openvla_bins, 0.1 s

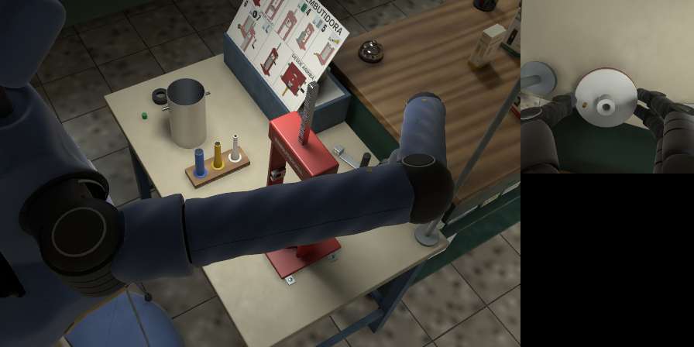R 397 54 1619, -6 57 82, -72 -59 36, 94, tips 0 -61 177, 15 56 178, -15 55 178. Base. Camera 1387, 5 -58 -81

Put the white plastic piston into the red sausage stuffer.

128 128 127 128 129 130 133 128 128 128 128 128 128 128 128 128 128 128 128
